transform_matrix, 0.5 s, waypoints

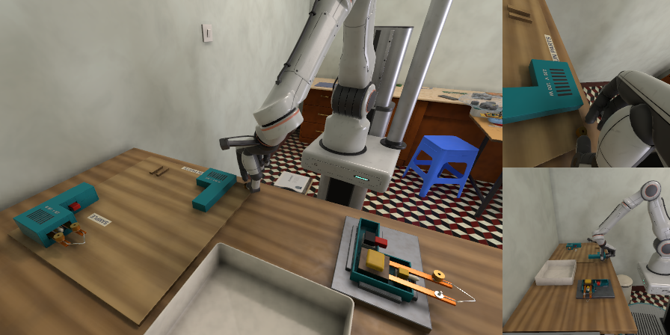R 439 -167 17, 0 0 -100, -61 -79 0, 11, tips 24 43 155, 25 90 156, 9 62 105, -14 57 94, -30 56 84. Base. Camera 925 174 433, -71 -48 -51, -57 82 0
matrix: 0.793 -0.609 0.005 0.439 -0.609 -0.793 -0.001 -0.167 0.004 -0.002 -1.000 0.017; gripper: 0.011; thumb: 0.024 0.043 0.155; index: 0.025 0.090 0.156; middle: 0.009 0.062 0.105; ring: -0.014 0.057 0.094; little: -0.030 0.056 0.084
base: 0.000 0.000 0.000

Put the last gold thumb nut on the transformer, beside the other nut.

matrix: 0.793 -0.609 0.005 0.442 -0.609 -0.794 -0.002 -0.169 0.005 -0.002 -1.000 0.006; thumb: 0.024 0.043 0.154; index: 0.025 0.090 0.155; little: -0.030 0.055 0.084
